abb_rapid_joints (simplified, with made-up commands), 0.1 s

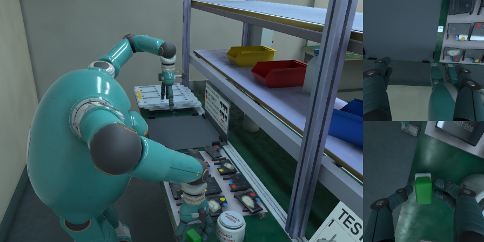R joints 73 110 -93 135 80 -55 24, 266 -401 27, 2 0 -100, 93 35 2, 43, tips 0 -30 145, 12 29 147, -12 29 147. L joints 94 87 -63 133 -70 91 -21, 322 241 217, 0 0 -100, 0 -100 0, 126, tips 0 75 145, 12 -74 147, -12 -74 147. Torso joints 474. Base. Camera 60 -1057 709, 22 89 -40, 97 -24 1
T_ROB_R: MoveAbsJ [72.6,109.6,-93.0,135.2,80.2,-55.0,23.7], v10, fine, tool0;
T_ROB_R: g_MoveTo 42.6;
T_ROB_R: Set_thumb [0.0,-30.4,145.2];
T_ROB_R: Set_index [11.5,29.3,146.5];
T_ROB_R: Set_middle [-11.5,29.3,146.5];
T_ROB_L: MoveAbsJ [93.7,86.8,-62.7,133.4,-70.4,91.1,-20.7], v10, fine, tool0;
T_ROB_L: g_MoveTo 126.1;
T_ROB_L: Set_thumb [0.0,75.1,145.4];
T_ROB_L: Set_index [11.5,-74.0,146.6];
T_ROB_L: Set_middle [-11.5,-74.0,146.6];
Set_torso [474.3];
Set_base [0.0,0.0,0.0];

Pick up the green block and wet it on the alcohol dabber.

T_ROB_R: MoveAbsJ [72.3,109.4,-93.1,135.2,79.7,-54.7,23.9], v30, fine, tool0;
T_ROB_R: g_MoveTo 46.6;
T_ROB_R: Set_thumb [0.0,-32.9,145.4];
T_ROB_R: Set_index [11.5,30.9,146.8];
T_ROB_R: Set_middle [-11.5,30.9,146.8];
